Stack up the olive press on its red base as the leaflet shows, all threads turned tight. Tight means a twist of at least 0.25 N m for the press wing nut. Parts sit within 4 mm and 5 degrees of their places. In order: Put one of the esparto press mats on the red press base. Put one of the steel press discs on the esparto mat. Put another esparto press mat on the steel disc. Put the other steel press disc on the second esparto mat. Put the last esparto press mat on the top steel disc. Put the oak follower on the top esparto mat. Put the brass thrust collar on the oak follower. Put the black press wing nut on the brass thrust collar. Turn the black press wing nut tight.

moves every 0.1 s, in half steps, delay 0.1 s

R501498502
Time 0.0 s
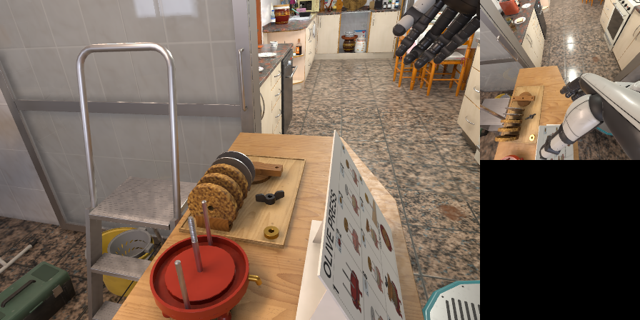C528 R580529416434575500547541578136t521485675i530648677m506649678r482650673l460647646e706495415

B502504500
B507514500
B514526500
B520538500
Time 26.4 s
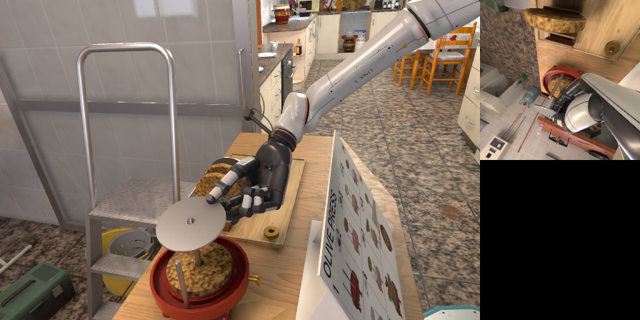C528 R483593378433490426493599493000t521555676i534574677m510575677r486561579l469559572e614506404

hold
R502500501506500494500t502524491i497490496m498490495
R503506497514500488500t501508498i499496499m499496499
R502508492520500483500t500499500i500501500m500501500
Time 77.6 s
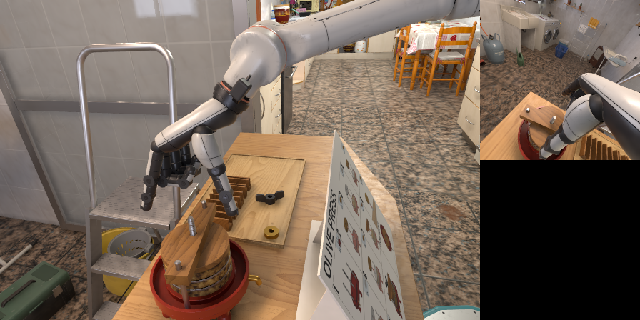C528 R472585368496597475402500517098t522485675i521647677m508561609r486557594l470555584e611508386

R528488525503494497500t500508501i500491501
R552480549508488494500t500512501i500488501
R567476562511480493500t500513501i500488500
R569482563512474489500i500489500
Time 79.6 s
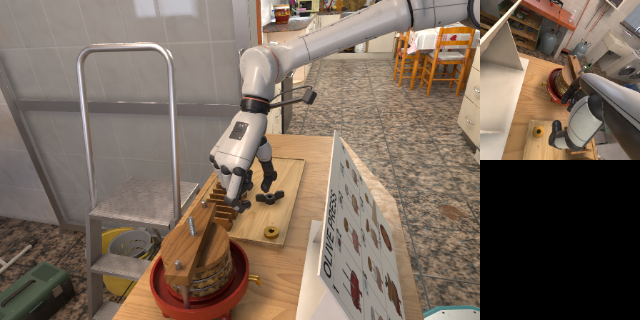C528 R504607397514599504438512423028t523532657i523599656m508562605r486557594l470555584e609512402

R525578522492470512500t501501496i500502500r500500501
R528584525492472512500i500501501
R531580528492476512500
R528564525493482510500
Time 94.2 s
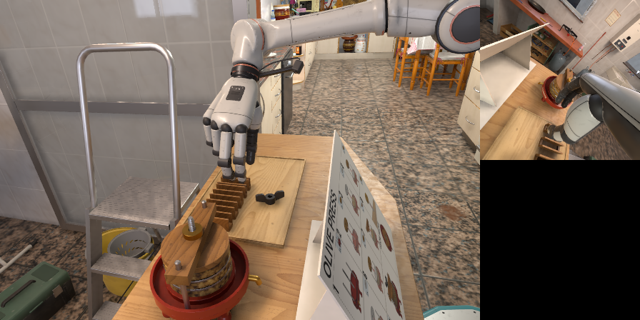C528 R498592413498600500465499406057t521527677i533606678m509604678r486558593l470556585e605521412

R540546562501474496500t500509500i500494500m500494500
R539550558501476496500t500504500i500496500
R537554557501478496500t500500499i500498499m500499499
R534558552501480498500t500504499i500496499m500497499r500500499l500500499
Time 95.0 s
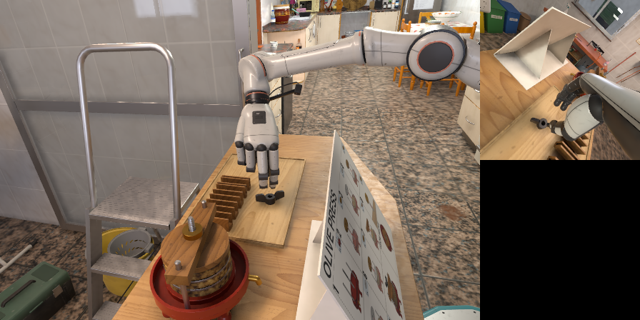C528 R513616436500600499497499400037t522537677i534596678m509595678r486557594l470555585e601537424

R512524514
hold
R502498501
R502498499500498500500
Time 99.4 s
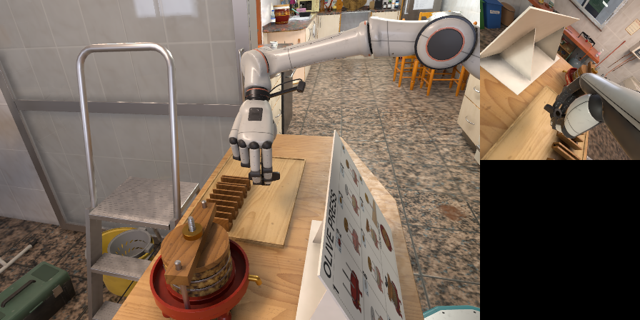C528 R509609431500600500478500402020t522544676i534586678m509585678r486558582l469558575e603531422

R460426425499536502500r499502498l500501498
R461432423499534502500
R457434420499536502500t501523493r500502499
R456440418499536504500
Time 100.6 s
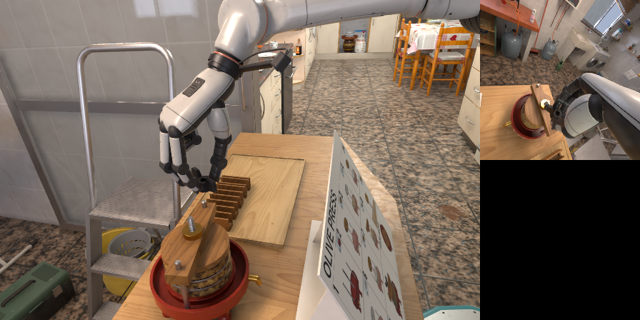C528 R478578376502600499413501451020t522545676i533586678m509585678r486561580l469559572e607512393

R471522445501524504500
R485518473
R496504493501504502500
hold
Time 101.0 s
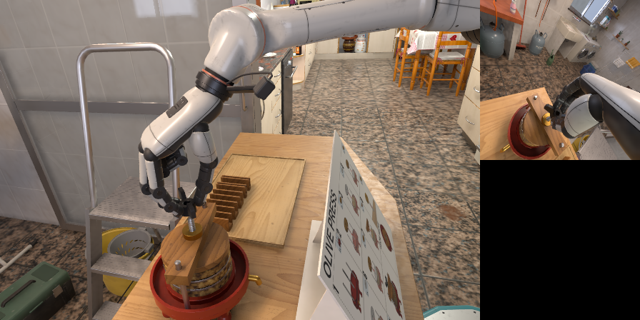C528 R472582367501600500407501464020t522545676i533586678m509585678r486561580l469559572e605516386

hold
R502498501499498502500
hold
hold
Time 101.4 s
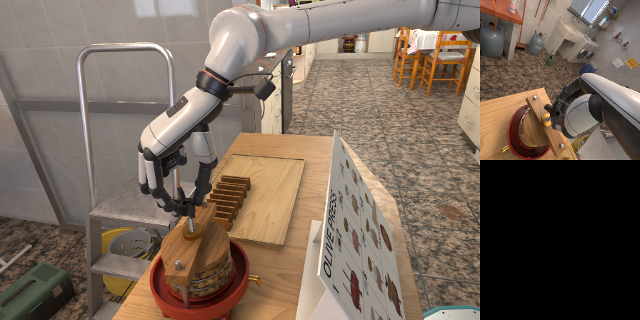C528 R472582367500600500407500464020t522545676i533586678m509585678r486561580l469559572e605515386

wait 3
R506496502
R505496504
hold
Rt500523493
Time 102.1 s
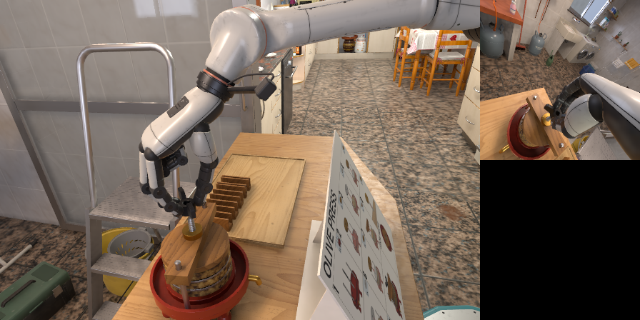C528 R472582367500600500407500464020t522545676i533586678m509585678r486561580l469559572e605515386

hold
R504498501
R504506501
R505514504
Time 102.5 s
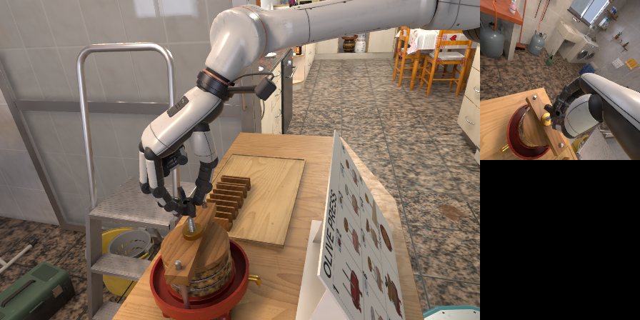C528 R472582367500600500407500464020t521545676i533586677m509585678r486561580l469559572e605515386

R505516504
R503514503
R502512501
R502512501
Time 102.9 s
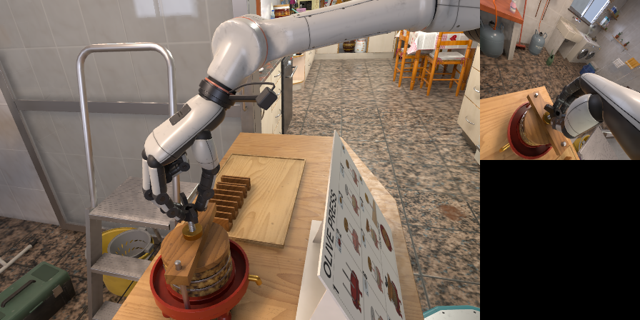C528 R472586367500600500407500464020t521545676i533586677m509585678r486561580l469559572e605515387

R504508501
hold
hold
hold
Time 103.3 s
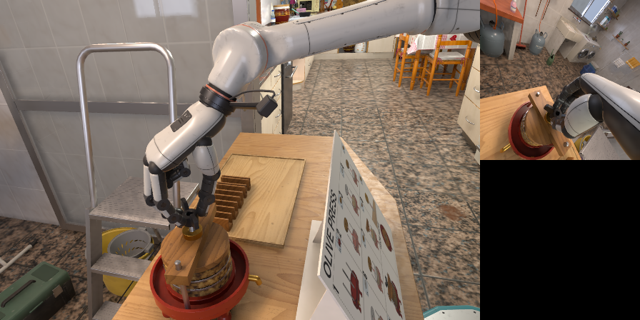C528 R472588367500600500407500464020t522544676i533586677m509585678r486561580l469559572e605515386

R501494504500506500500
R501496504500528500500
R503498505500552500500
R503500503502564501500
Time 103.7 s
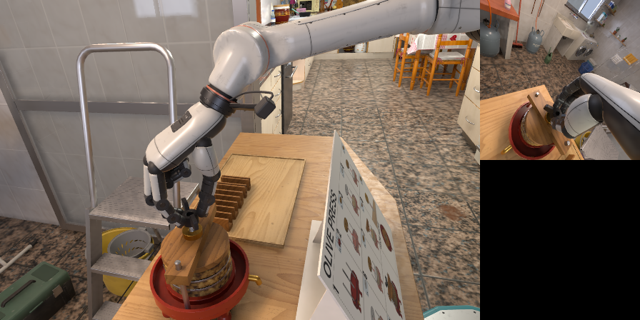C528 R472588367501600499404501472020t522544676i534586677m509585678r486561580l469559572e606514385

R501500502502564501500
R501500502502564501500
R501500502502560501500
R501500502504538501500
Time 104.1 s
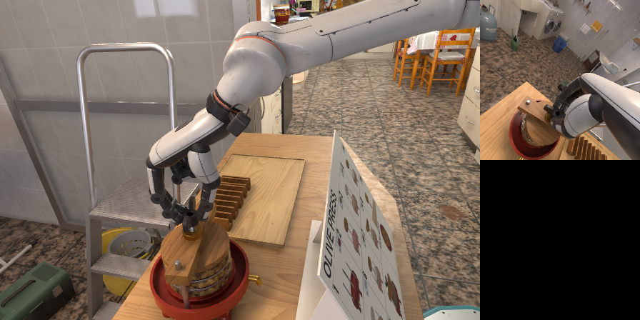C528 R472588367500600499402500520020t521544676i534586677m509585678r486561580l469559572e608512379

Ri499491497m499488494
hold
hold
R506500502t500512497i499496499m500494498
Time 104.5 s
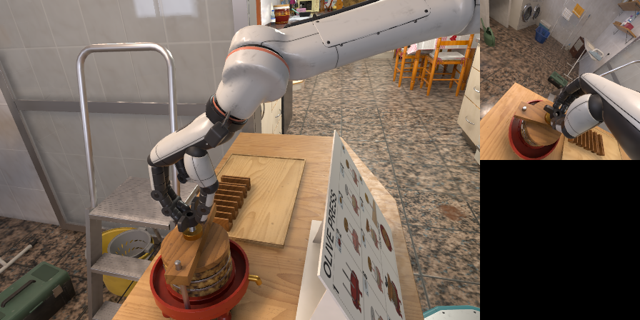C528 R472588367499600500407500537020t521544676i534585677m509584677r486561580l469559572e607513377

R511498499503500505500t499500500i499500500m501500500
R511496497505500512500t500499500i499501500m500501500
R512492495506500516500t500498500i500501500m500501500
R509488492507502517500t500497500i500501499m500501499
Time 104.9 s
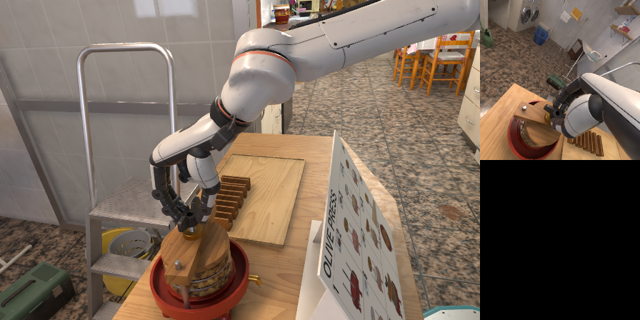C528 R473588367495600502407495537023t521543677i534587678m509587678r486561580l469559572e610510376

R503486489509502519500t500497500i500501499m500501499
R498490485509500519500t500492500i500508500m500510499r500497504l501498504
R491490483507500519500t500488500i500514501m500516500r500496505l500498504
R482490482506500516500t500484500i500518501m500518501r500498509l501497508
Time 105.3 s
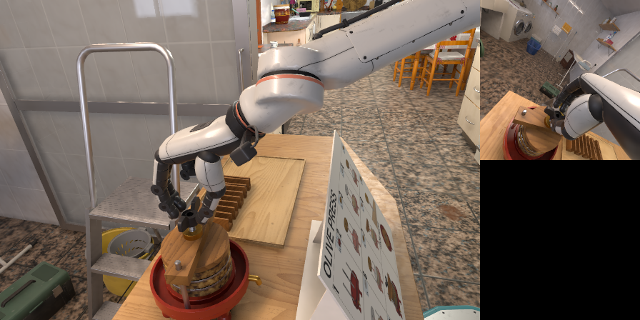C528 R472586365481598508409480537031t521539677i534591677m509591677r486560581l469559573e615505375

R475490486506502514500t500486500i500516500m500515500r500499506l500499505
R466492496507502512500m500509500l501500504
R460494502505500510500r500500503l501500502
R459494519502500507500r500500503l501500502
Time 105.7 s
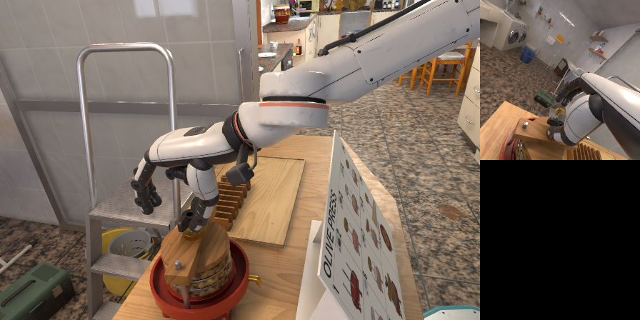C528 R465584362471595513412468536068t521522677i534611678m509611678r486557589l469556581e613508372

R459494533r500500503l500500503
R469494547t501503500r500500503l500500502
R488496555t501504500
R510496557t499504500l501499501
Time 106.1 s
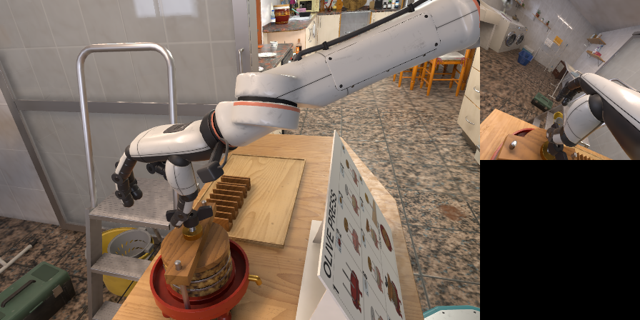C528 R456584368469594513413466536073t523518677i534612678m509612678r486557593l469556584e607514374

R527496554
R543496536t496503499
R556500517t495501499
R557502490t496498500
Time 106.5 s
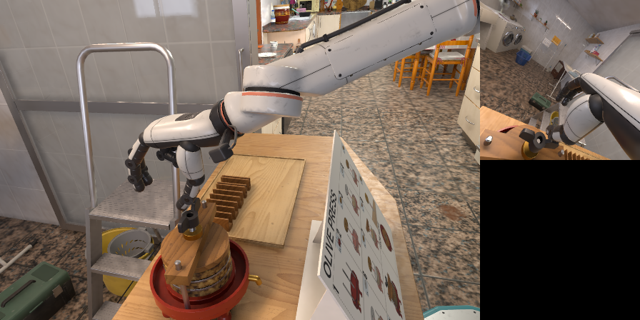C528 R461583378468594513413465536067t524524677i534612678m509612678r486557594l470555585e611508378

R550500471t497495500
R534500456
R516500448t500495500
R493500446
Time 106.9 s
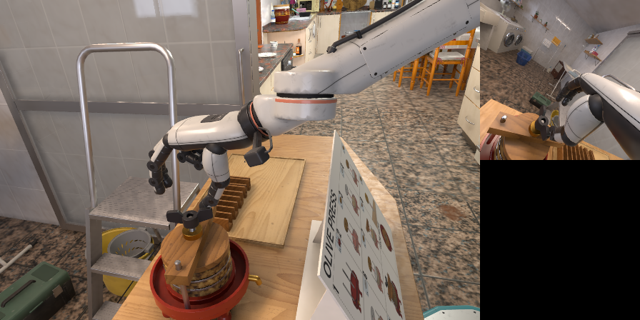C528 R470584374467594513414465536068t519523676i534612678m509612678r486557594l470555585e618502377

R476500455t502497501
R459500471t503498501
R452498487t504499501
R449496510t505501500
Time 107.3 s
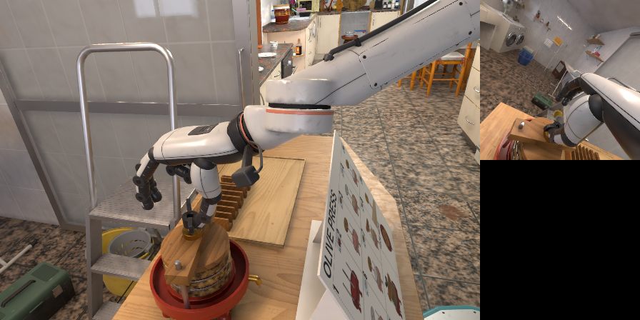C528 R465584364469594514413466536073t518518677i534612678m509612678r486557594l470555585e613507372

R457496531t504503500
R473496546t502505500
R489496555t501506500
R510496555t499506500
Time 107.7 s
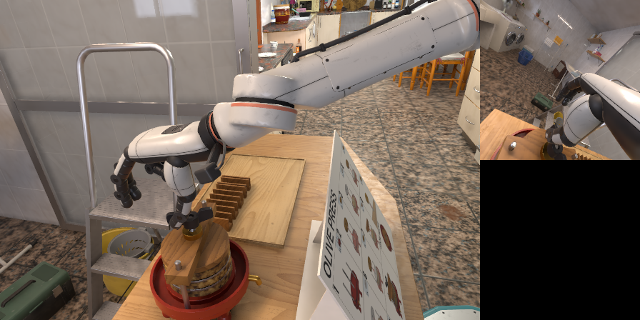C528 R456585369470594514413467536074t524517677i534612678m509612678r486557594l470555585e606515374

R530498551
R548498533t496503499
R557500517t495500499
R557502492t495498499
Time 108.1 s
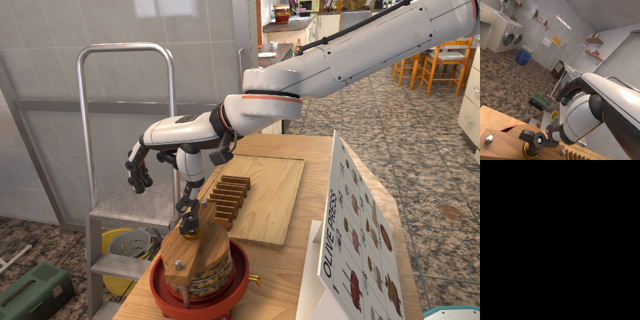C528 R461584378468594513413465536066t525525677i534612678m509612678r486557594l470555585e611508378

R550502471t496495500
R535500454t498494500
R516500448t500495501
R493500448t501496501
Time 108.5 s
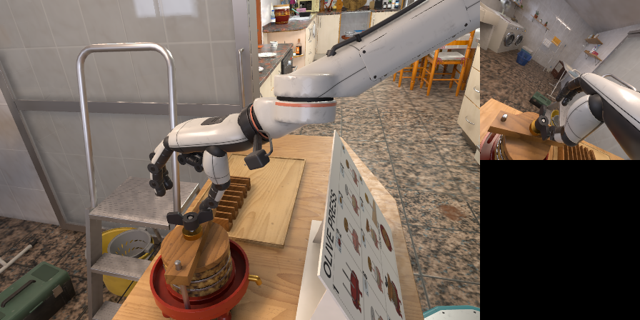C528 R470585374468594513413465536068t519523676i534612678m509612678r486557594l470555585e618502377

R475500453t502497501
R459498469
R452498487t504500500
R451498510
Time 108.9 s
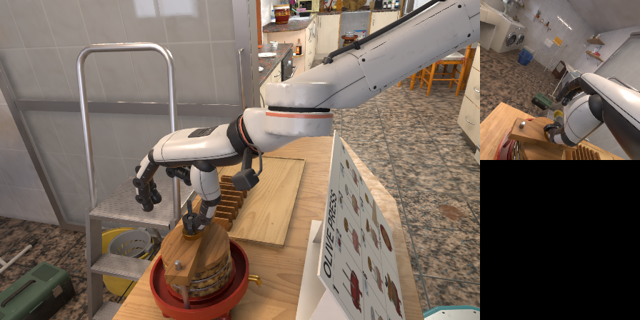C528 R465585364469594514413466536073t518518677i534612678m509612678r486557594l470555585e613508372

R455496530t504503500
R471496548t502504500
R489496555t501505500
R512496556t499505500
